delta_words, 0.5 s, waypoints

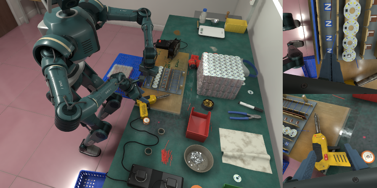R 23 767 693, 60 78 20, 31 1 -95, 62. L 52 824 877, 0 100 0, 86 0 -50, 0. Base. Camera 868, 1 73 68, 100 -1 0

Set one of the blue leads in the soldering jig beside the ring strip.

R tipaway 0 L left 2 up 6 near 3 cw 15 tipleft 1 open 2
